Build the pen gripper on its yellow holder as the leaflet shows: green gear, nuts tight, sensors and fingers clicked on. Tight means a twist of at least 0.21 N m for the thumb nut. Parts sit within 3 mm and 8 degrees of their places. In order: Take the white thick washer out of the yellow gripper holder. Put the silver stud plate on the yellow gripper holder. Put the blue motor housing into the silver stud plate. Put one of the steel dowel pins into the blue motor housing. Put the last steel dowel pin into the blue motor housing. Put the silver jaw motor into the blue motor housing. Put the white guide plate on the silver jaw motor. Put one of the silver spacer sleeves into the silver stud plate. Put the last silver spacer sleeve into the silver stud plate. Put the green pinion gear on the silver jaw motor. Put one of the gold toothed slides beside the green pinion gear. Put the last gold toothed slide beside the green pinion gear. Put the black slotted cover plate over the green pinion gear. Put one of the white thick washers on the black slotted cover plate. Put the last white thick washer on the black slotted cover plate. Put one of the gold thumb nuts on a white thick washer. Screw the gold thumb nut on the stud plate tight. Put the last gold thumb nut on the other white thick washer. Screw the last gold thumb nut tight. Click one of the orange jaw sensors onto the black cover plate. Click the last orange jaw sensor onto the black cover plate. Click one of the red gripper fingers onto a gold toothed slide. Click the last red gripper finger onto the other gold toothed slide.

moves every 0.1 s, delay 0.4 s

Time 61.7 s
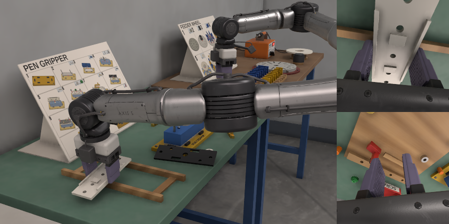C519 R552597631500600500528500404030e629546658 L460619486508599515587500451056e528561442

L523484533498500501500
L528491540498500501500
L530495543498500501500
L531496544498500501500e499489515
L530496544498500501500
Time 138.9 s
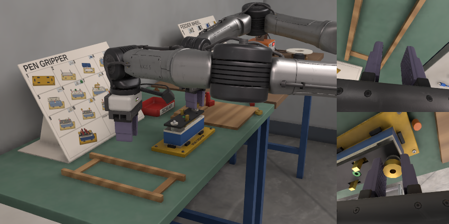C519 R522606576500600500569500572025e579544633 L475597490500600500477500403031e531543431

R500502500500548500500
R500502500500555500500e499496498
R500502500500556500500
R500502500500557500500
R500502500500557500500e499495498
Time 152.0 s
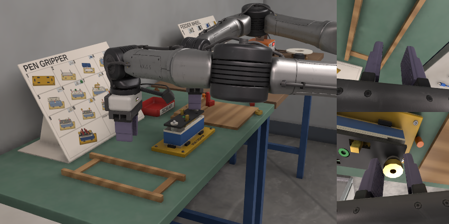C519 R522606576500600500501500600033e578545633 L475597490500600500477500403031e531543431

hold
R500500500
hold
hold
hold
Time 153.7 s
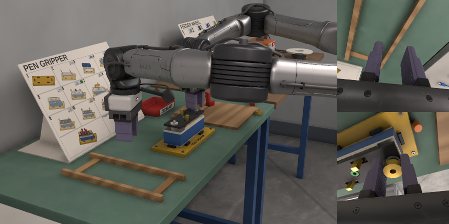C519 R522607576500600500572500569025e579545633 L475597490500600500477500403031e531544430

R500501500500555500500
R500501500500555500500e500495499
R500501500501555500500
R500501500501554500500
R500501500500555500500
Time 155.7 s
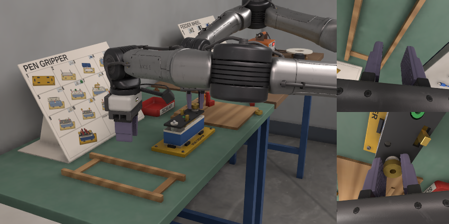C519 R522607576500600500400500505025e578537631 L475597490500600500477500403031e531543431

R500500500500501500500
hold
hold
R500500500500498500500
R500500500500491500500
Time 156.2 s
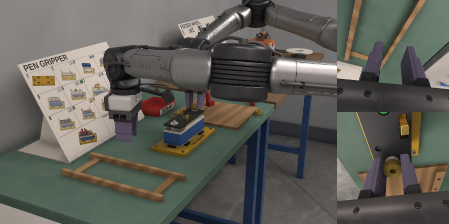C519 R522607576500600500410500544027e578536631 L475597490500600500477500403031e531543431

R500500500500482500500
R500500500500467500500
R500500500500454500500e500501500
R500500500500447500500
R500500500500446500500
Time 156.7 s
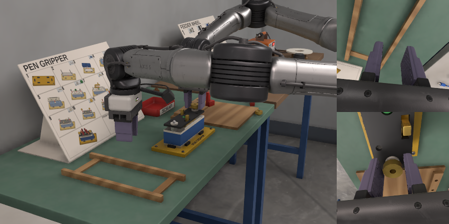C519 R522607576500600500405500532033e578536631 L475597490500600500477500403031e531543431

R500501500500446500500
R500500500500446500500e500503501
R500500500500445500500
R500499500500445500500
R500500500500446500500e500502500
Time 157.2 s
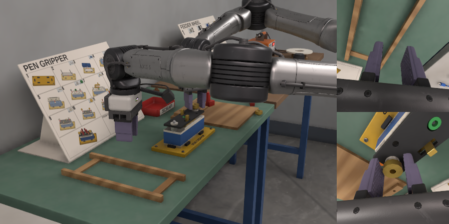C519 R522607576500600500416500445033e578539632 L475597490500600500477500403031e531543431

R500500500500446500500
R500500500500446500500
R500500501501446500500
R500500500500446500500e499503500
R500501500500445500500
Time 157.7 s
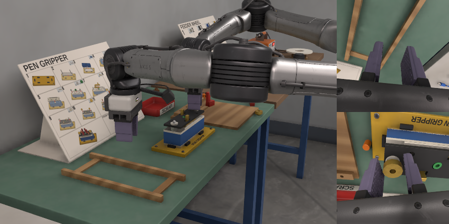C519 R522607576500600500490500401033e578540632 L475597490500600500477500403031e531543431

R500500500500445500500
R500500500500446500500e500502500
R500500500500446500500
R500500500500446500500
R500500500500446500500e499501499
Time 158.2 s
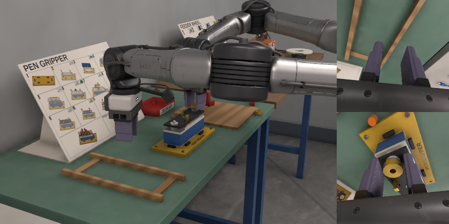C519 R522607576500600500583500445033e578543633 L475597490500600500477500403031e531543431

R500500499500446500500
R500500500500445500500
R500501500500445500500e500504501
R500500500500446500500
R500500500500446500500e500500500
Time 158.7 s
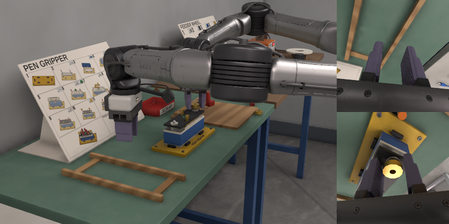C519 R522607576500600500596500529033e579544633 L475597490500600500477500403031e531544431

R500500500500446500500
R500499500500447500500
R500500500500455500500
R500500500500465500484e500500500
R500500500500480500500
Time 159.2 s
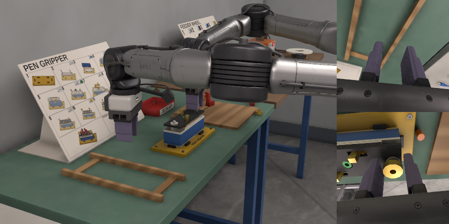C519 R522607576500600500529500596033e578545633 L475597490500600500477500403031e531543431

R500500500500492500500
hold
hold
hold
hold
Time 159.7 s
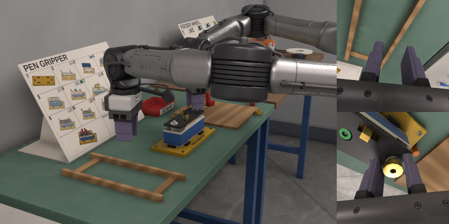C519 R522607576500600500468500595028e578546633 L475597490500600500477500403031e531543431

R500501500500508500500
R500501500500518500500
R500501500500534500500
R500501500500547500500e500498500
R500501500500554500500
R500501500500555501500e500495499
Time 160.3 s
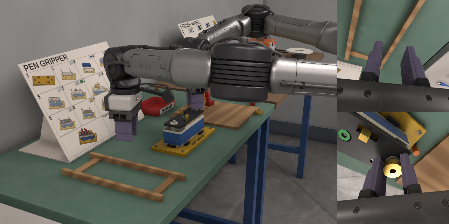C519 R522607576500600500475500597025e578546633 L475597490500600500477500403031e531543431

R500501500500555501500
R500501500500554500500
R500501500500554500500e499498499
R500501500500555500500
R500501500500555500490e499495498
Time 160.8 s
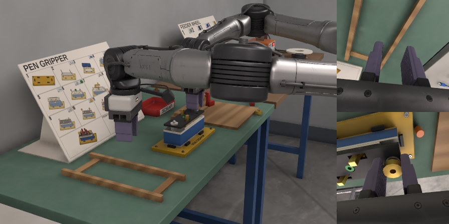C519 R522607576500600500565500576025e579545633 L475597490500600500477500403031e531544431

R500501500500555500500
R500501500500554500500
R500501500500554500500
R500501500500555500500e499495498
R500501500500555500500
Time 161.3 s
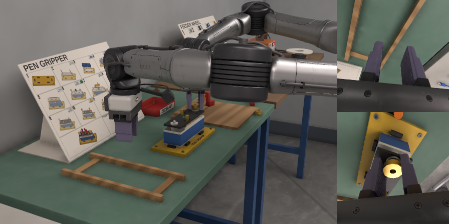C519 R522607576500600500600500497025e578543633 L475597490500600500477500403031e531543431

R500501500500555500500
R500501500500555500500
R500501500500554500500e499495498
R500501500500554500500
R500501500500555500500
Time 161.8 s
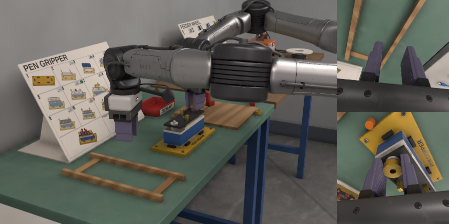C519 R522607576500600500553500415025e578542632 L475597490500600500477500403031e531543431

R500500500500555500500e499496498
R500500500500555500500
R500500500500555500500
R500500500500555500500e499496498
R500500500500554500500
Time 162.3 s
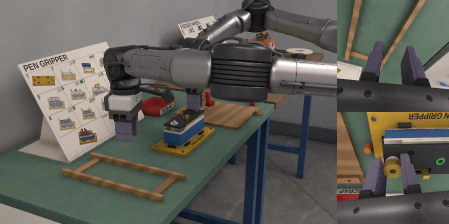C519 R522607576500600500458500409025e578540632 L475597490500600500477500403031e531543431

R500500500500554500500
R500500500500553500500e499494497
R500500500500545500500
R500500500500533500510
R500500500500518500508
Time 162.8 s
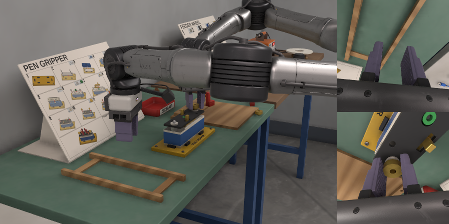C519 R522607576500600500401500485025e578538631 L475597490500600500477500403031e531543431

hold
R500500500500501500500
hold
hold
R500500500500498500500
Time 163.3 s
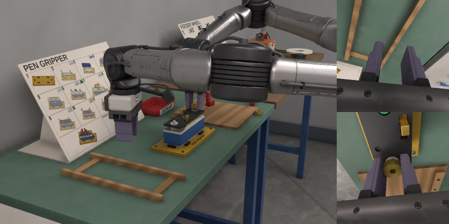C519 R522607576500600500410500544025e578536631 L475597490500600500477500403031e531543431

R500500500500492500500
R500500500500482500500
R500500500500467500500
R500500500500454500500e500503501
R500500500500447500500
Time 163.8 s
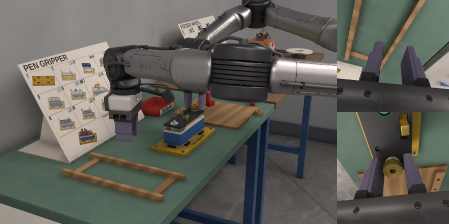C519 R522607576500600500409500542033e578537631 L475597490500600500477500403031e531543431

R500500500500446500500e500501500
R500501500500446500500
R500500500500445500500
R500500500500445500500
R500500500500446500500e500503501
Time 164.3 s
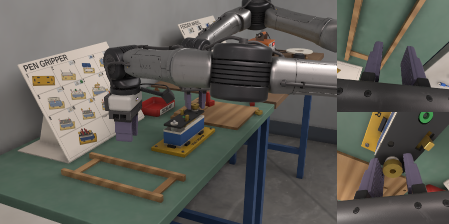C519 R522607576500600500404500471033e578538631 L475597490500600500477500403031e531543431

R500500500501446500500
R500500500501446500500
R500501500500446500500e500502500
R500500500500446500500
R500499500500445500500
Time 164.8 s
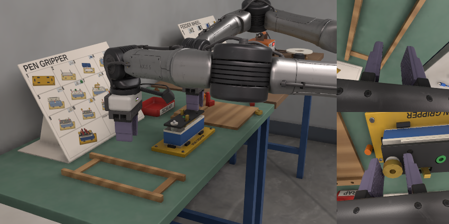C519 R522607576500600500471500404033e578541632 L475597490500600500477500403031e531543431

R500500500500445499500
R500500500500446500500e500503501
R500500500500446500500
R500500500500446500500e500500500
R500501500500446500500
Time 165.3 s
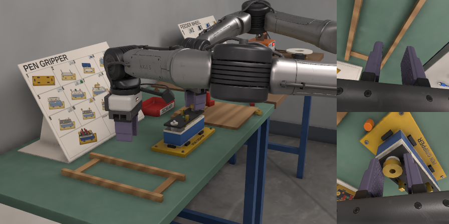C519 R522607576500600500564500423033e578542633 L475597490500600500477500403031e531544430

R500499500500445500500
R500500500500445500500e500501500
R500500500500446500500
R500500500500446500500
R500500500500446500500e500504501
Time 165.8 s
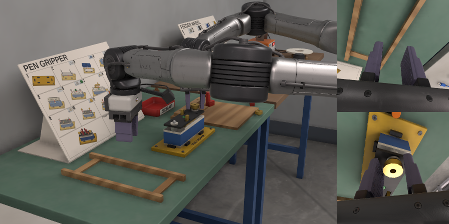C519 R522607576500600500598500520033e578544633 L475597490500600500477500403031e531543431

R500500500500446500500
R500500500500446500500e501500501
R500501500500447500500
R500500500500454500500
R500500500500465500484
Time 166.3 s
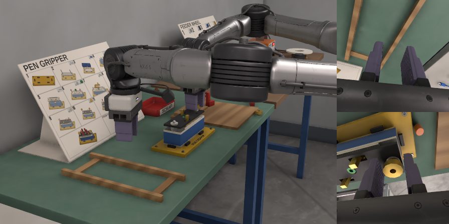C519 R522607576500600500538500592033e578546633 L475597490500600500477500403031e531543431

R500500500500480500500
R500500500500492500500
hold
hold
hold
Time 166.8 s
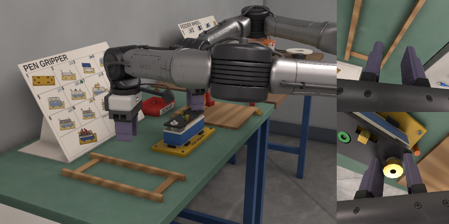C519 R522607576500600500469500595033e578547633 L475597490500600500477500403031e531543431

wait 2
R500500500500508500500e500495499
R500501500500519500500
R500501500500534500500
R500501500500546500500
R500501500500553500500e500498500
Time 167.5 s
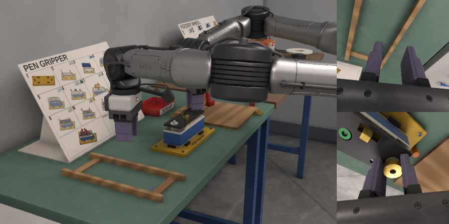C519 R522607576500600500467500594025e578547633 L475597490500600500477500403031e531543431

R500501500500554500500
R500500500500554500500
R500500500500554500500e500496499
R500500500500554500500
R500500500500554500500
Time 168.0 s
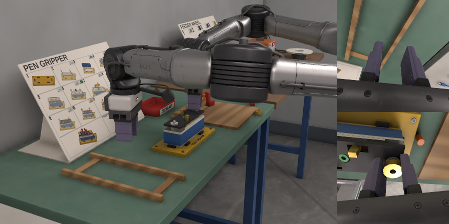C519 R522607576500600500530500595025e578546633 L475597490500600500477500403031e531544430

R500500500500555500500
R500500500501555500500e499497499
R500500500501554500500
R500500500500554500500e499494498
R500500500500554500500
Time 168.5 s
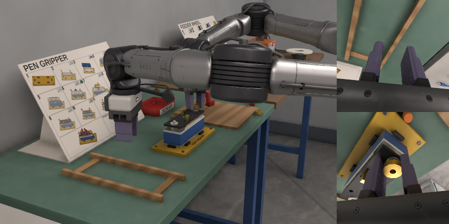C519 R522607576500600500596500528025e578544633 L475597490500600500477500403031e531544430

R500500500500554500500
R500500500500554500500e500496499
R500500500500554500500
R500500500500554500500
R500500500501554500500e499495498
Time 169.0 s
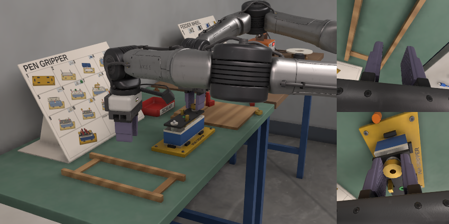C519 R522607576500600500577500436025e578543633 L475597490500600500477500403031e531543431

R500500500501552500500
R500500500500549500500
R500500500500545500500
R500500500501541500500e499495498
R500500500500535500500
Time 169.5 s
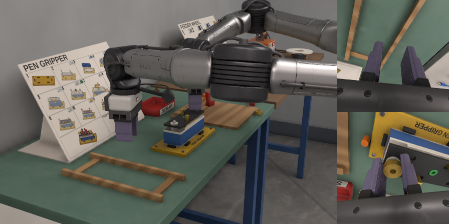C519 R522607576500600500490500401025e578541632 L475597490500600500477500403031e531543431

R500500500500531500500
R500500500500526500500
R500500500500522500500
R500500500500516500500
R500500500500512500500
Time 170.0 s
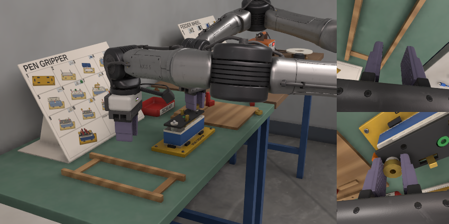C519 R522607576500600500420500440025e578539632 L475597490500600500477500403031e531543431

R500500500500507500500
Re499496498
hold
hold
R499500500500507500500
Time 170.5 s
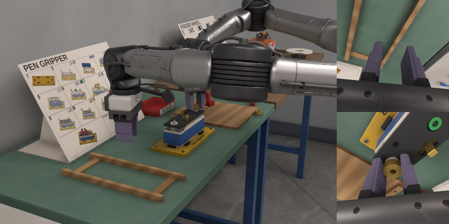C519 R522607576500600500406500465025e578539632 L475597490500600500477500403031e531543431

R499500500500512500500
R499500500500510500500
hold
hold
R499500500500502500510
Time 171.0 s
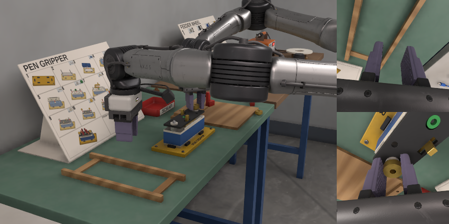C519 R522607576500600500404500472025e578538631 L475597490500600500477500403031e531543431

R499500500500502500508
hold
hold
R500498500
R501491500
R501482501
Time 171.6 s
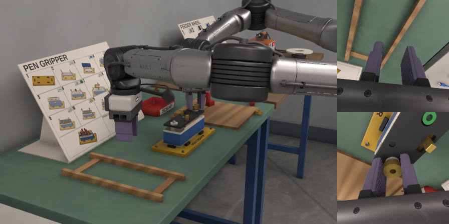C519 R522607576500600500403500477027e578538631 L475597490500600500477500403031e531543431

R505477503500496500500
R510477507500492500500
R520490515500484500500
R530504522500476500506e527502523
R538514528500470500500
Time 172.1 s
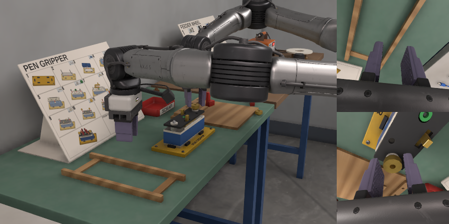C519 R522604576500600500402500478033e579537632 L475597490500600500477500403031e531543430

R541515531500467500500
R542516532500466499500
R542516531501466499500
R543516531500466500500e547513523
R543516531500466500500
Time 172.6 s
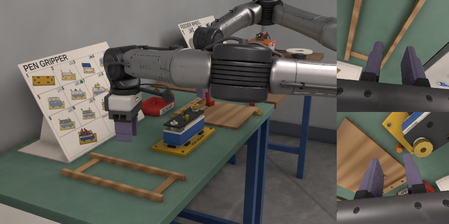C519 R534601585500600500415500447033e591536641 L475597490500600500477500403031e531544430

R543515532500466499500
R542516532501466499500
R541515530500466500500
R540515529500468500500
R535513526500472499500
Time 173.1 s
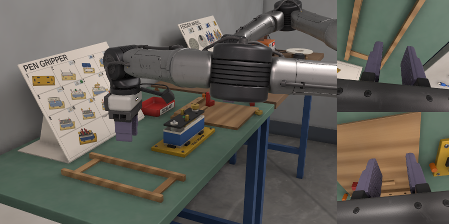C519 R559610603499600500467500406039e621546657 L475597490500600500477500403031e531543430

R528511521501477499500
R519507514500483500500
R513505510500489500500
hold
R502501502501498500500
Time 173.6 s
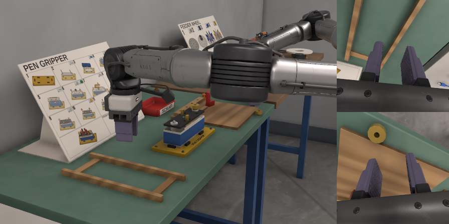C519 R578617616500600500518500402039e645555660 L475597490500600500477500403031e531543430

hold
hold
R500505500
R500510500
R500514500
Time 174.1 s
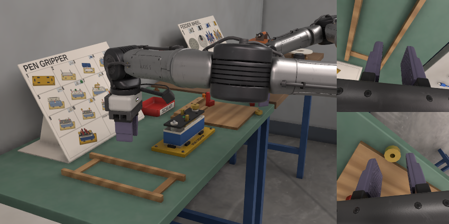C519 R584619621500600500536500407039e655558659 L475597490500600500477500403031e531543430

R500515500499501500500
R500512500
R500507500500500500479
R500503500
hold
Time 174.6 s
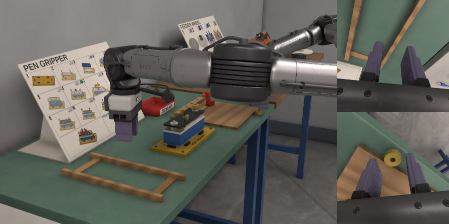C519 R584622621500600500536500407039e654558659 L475597490500600500477500403031e531543431

hold
R500500500
hold
R500499500
R500491500
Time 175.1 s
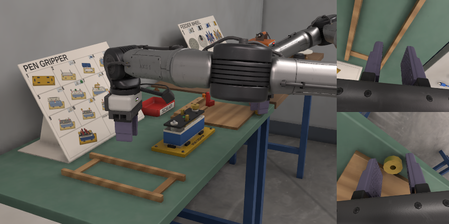C519 R584626621500600500535500406034e653558659 L475597490500600500477500403031e531543431

R499482500
R498476498500499500500
R495475495500496500500
R487479488500490500500
R478483479500484500500
